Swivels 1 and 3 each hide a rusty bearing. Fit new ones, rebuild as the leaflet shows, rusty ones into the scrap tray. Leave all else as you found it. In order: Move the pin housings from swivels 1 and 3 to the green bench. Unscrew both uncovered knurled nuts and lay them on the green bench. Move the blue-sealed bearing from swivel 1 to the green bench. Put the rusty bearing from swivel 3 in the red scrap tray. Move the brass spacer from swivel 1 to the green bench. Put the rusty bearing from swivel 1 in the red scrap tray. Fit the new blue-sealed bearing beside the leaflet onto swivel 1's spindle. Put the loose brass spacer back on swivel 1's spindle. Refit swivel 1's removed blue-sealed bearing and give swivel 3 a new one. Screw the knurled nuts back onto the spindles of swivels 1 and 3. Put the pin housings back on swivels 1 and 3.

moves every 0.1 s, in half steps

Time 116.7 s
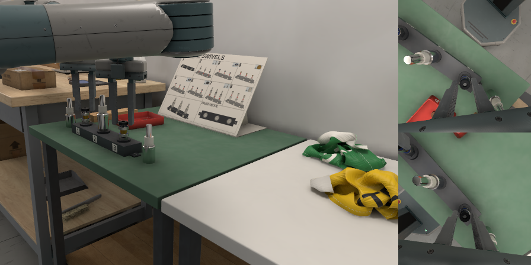C516 R448561475500600500600500494034e493495403 L408561513500600500400500498034e346481569

hold
hold
hold
hold
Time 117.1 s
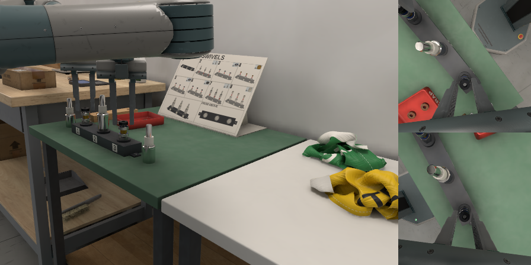C516 R448561475500600500598500520034e493495403 L408561513500600500404500472034e346481569

R498498499500500500466 L498498499500500500466
hold
hold
hold
hold
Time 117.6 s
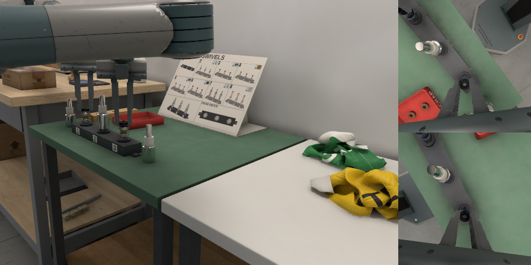C516 R448561475500600500598500520023e493495403 L408561513500600500404500471023e346481569

R498498499500530500500 L498498499500530500500
R498498499500576500500 L498498499500576500500e500508503
R498498499500620500500 L498498499500620500500
R498498499500644500500e497488503 L498498499500644500500
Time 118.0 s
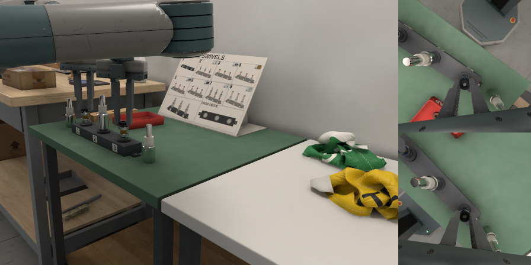C516 R448561475500600500598500481023e493495403 L408561513500600500401500510023e346482569

R498498499500654500500 L498498499500654500500
R498498499500658500500 L498498499500658500500
R498498499500660500500e499484502 L500498500500660500500e502524504
R498498499498660499500 L500498500500660497500
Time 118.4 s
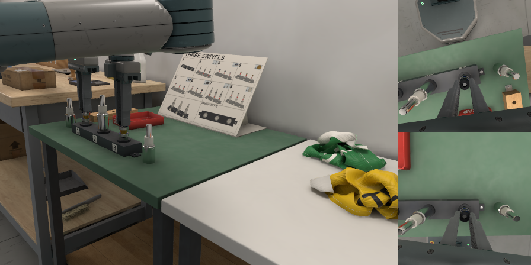C516 R448561475499600500552500414023e492493403 L408561513499600500441500581023e346485570

R498498499498660499500 L500498500500660497500
R498498499498660499500e497484503 L498500499500660497500e500520503
R498498499498660499500 L498500499500660500500
R498498499500660500500 L498500499500660500500
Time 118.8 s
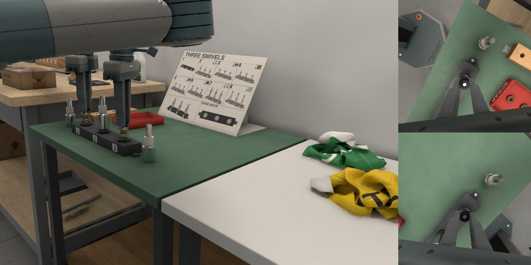C516 R448561475500600500469500405023e492490403 L408561513500600500523500597023e346488570

R498498499500660500500e497484500 L498498499500660500500
R498498499500660500500 L498500499500660500500
R498498499498660499500 L498500499501660498500e500518503
R498498499498660499500 L498500499501660498500
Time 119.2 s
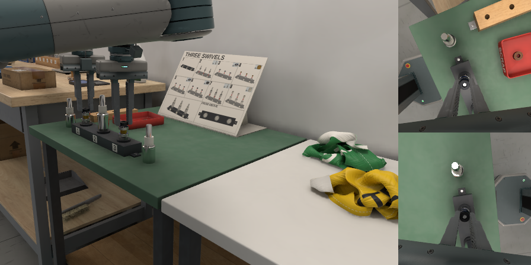C516 R448561475500600500413500451023e492488403 L408561513499600500583501556023e346492571

R498498499500660500500e496482502 L498498499498660499500
R498498499500660500500 L498498499500660500500
R498498499500660500500 L498498499500660500500
R498498499500660500500e496482502 L498500499500660500500e502516501
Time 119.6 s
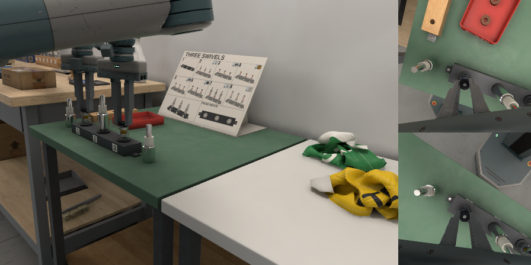C516 R448561475500600500410500544023e491485403 L408561513499600500593501464023e347494571

R498498499500660500500 L498500499498660499500
R498498499500660500500 L498500499498658499500
R498498499500660500500e496480502 L498500499498658499500
R498498499500660500500 L500500497498660499500
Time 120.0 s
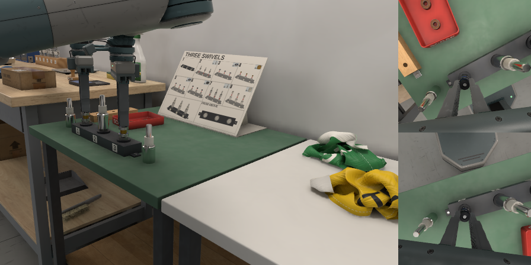C516 R448561475500600500474500597023e491482403 L408561513500600500535500406023e347497571

R498498499500660500500 L500498497500660500500
R498498499500638500500e496482502 L500498497500638500500e502512501
R498498499500594500500 L500498497500594500500
hold
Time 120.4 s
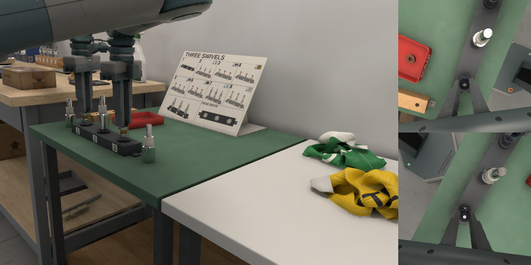C516 R448561475500600500541500591023e490479403 L408561513500600501467500405023e347498571

L498498499
L498498499498506499500
hold
hold
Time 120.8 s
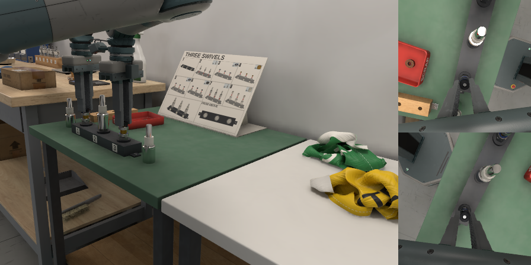C516 R448561475500600500545500589023e490478403 L408561513500600500463500407023e347498571

hold
R498498499500500500511 L498498499500500500511
hold
hold
hold
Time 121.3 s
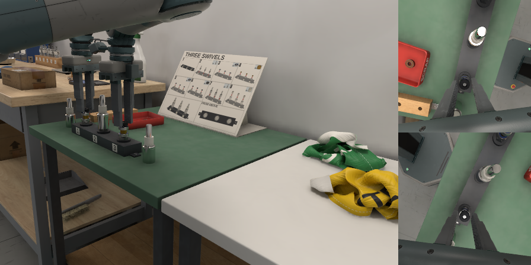C516 R448561475500600500545500589034e490478403 L408561513500600500463500407034e347498571

R498500499500478500500 L498498499500478500500
R497500497500434500500 L498498499500434500500
R498498499500390500500 L498498499500390500500
R498498499500360500500e506520500 L498500499500360500500e498488499
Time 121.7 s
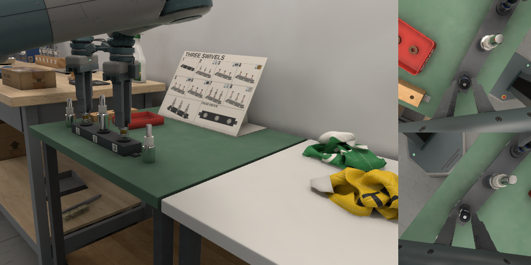C516 R448561475500600500512500599034e490480403 L408561513500600500497500400034e347498571

R498498499500346500500 L498500499500346500500
R498498499500342500500 L498498499500342500500
R498498499500340500500e504522501 L498498499501340498500
R498498499500340500500 L498498499501340498500
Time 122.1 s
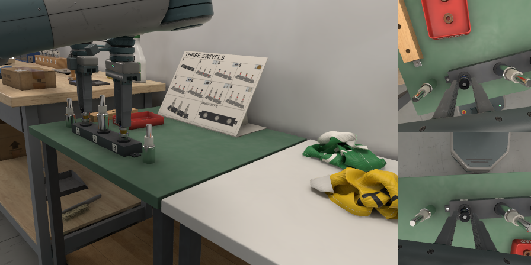C516 R448561475500600500434500575034e491483403 L408561513500600500572500431034e347496571

R498498499500340500500 L498498499500340500500e498484499
R497498500500340500500 L497498500500340500500
R497498500500340500500e504518501 L498498499500340500500
R498498499500340500500 L498498499500340500500
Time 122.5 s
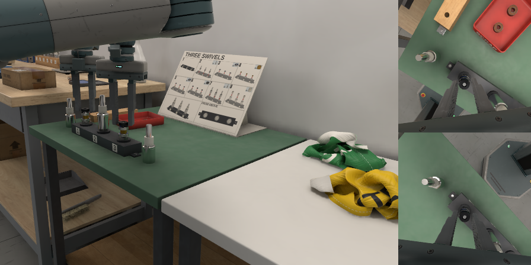C516 R448561475500600500400500499034e491486403 L408561513500600500600500509034e346493571

R498500499500340500500 L498498499500340500500
R498500499500340500500e503518503 L498498499500340500500e500484497
R498498499501342498500 L498498499500340500500
R498498499501342498500 L498498499500340500500
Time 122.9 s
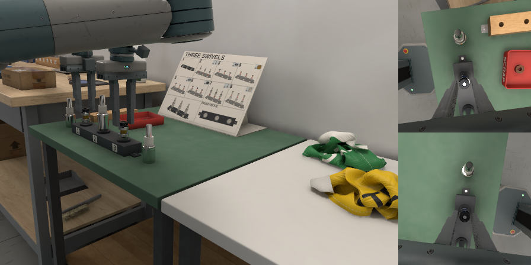C516 R448561475500600500427499431034e492489403 L408561513500600500566500575034e346491571

R498498499501340498500e502516501 L498498499500342500500e498480499
R498498499500340500500 L498498499500342500500
R498498499500340500500 L498498499500340500500
R498498499500340500500e503516500 L498498499500340500500
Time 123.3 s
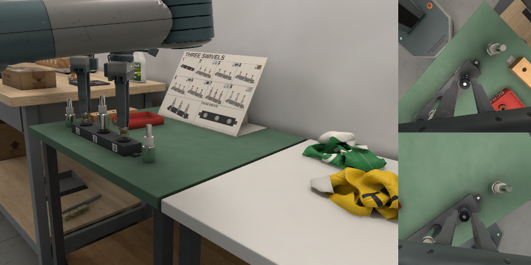C516 R448561475500600500514500401034e492491403 L408561513500600500477500597034e346488570

R498500499500340500500 L498498499500340500500
R497498500500340500500 L498498499500340500500e501480496
R497498500500340500500 L498498499500340500500
R498498499500340500500 L498498499500340500500
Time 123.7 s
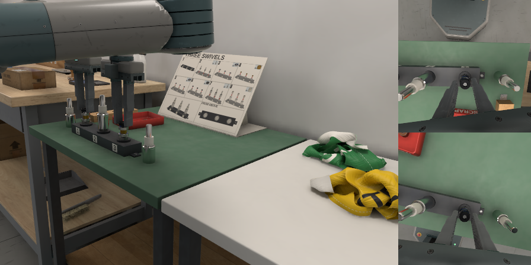C516 R448561475500600500584500446034e492493403 L409561513500600500411500547034e346485569

R498498499500340500500e502514501 L497500500500340500500
R498500499500354500500 L498500499500354500500
R498498499500398500500 L498498499500398497500
L498498499501444498500
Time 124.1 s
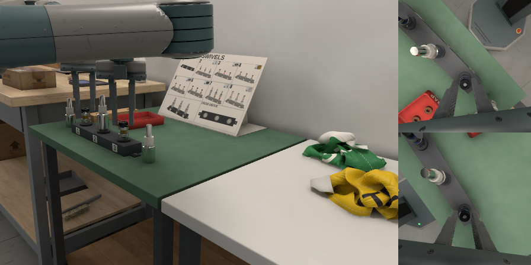C516 R448561475500600500599500515034e493495403 L409561513500600500403500477034e346482569

R498498499500478500500
L498498499500492500500
Le500498500
hold
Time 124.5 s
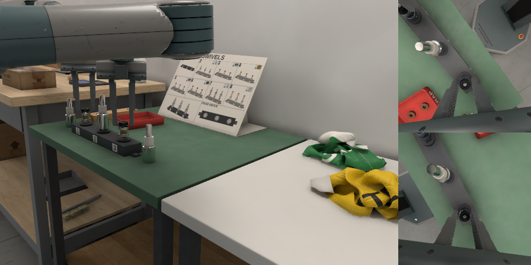C516 R448561475500600500598500520034e493496403 L409561513500600500404500471034e346482569

hold
hold
R498498499500500500466 L498498499500502500466
hold
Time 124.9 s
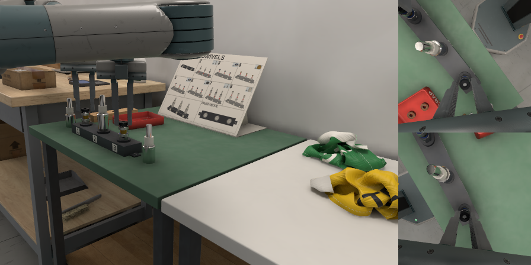C516 R448561475500600500598500520023e493496403 L408561513500600500404500471024e346481569

hold
hold
R497498500501514498500 L498498499500514500500
R497498500501556498500 L498498499500556500500
R497498500501602498500e500494500 L498498499500602500500
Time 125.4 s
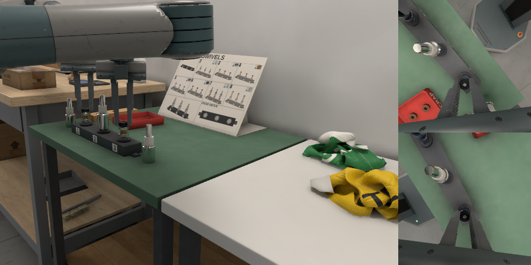C516 R448561475500600500599500513023e493496403 L408561513500600500402500479023e346482569

R498498499500636500500 L498498499500636500500
R500498500500652500500e498486499 L498498499498652499500e499520504
R500498500500658500500 L498498499498656499500
R500498500500660500500 L498498499500658500500
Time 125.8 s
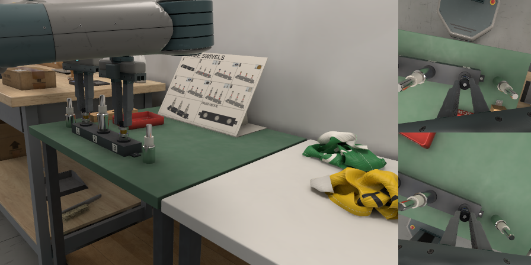C516 R448561475500600500587500451023e492494403 L408561513500600500409500542023e346485570

R498498499501660498500e498484499 L498498499500660500500
R498498499501660498500 L500498500500660500500
R498498499500660497500 L500498500500660500500e502520504
R498498499498660499500 L500498500500660497500
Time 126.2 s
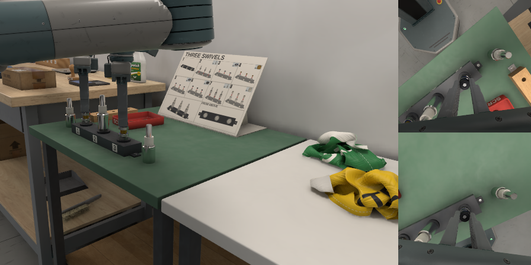C516 R448561475500600500509500400023e492491403 L408561513499600500482500598023e346488570

R498498499500660500500e496484505 L500498500500660497500
R500498497500660500500 L498498499500660497500
R500498497500660500500 L498498499501660498500
R500498497500660500500e497484500 L498498499501660498500e502516501
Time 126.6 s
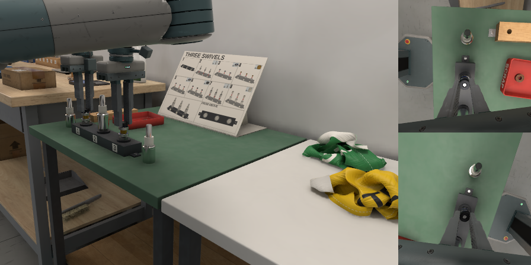C516 R448561475500600500431500428023e492489403 L408561513500600500562500578023e346491571

R500498497499660502500 L498498499500660500500
R500498497499660502500 L498498499500660500500
R498498499499660502500e495482506 L498498499500660500500
R498498499500660500500 L500498497500660500500
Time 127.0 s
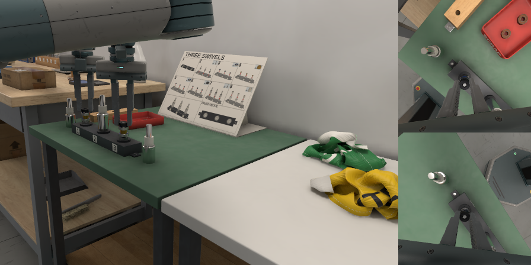C516 R448561475499600500400499505023e492487402 L408561513499600500600501504023e346494571

R497498497498660499500 L500498497500660500500e500512503
R497498497500660500500 L500498497498660499500
R498498499500660500500e496480502 L498498499498660499500
R498498499500660500500 L498498499498660499500
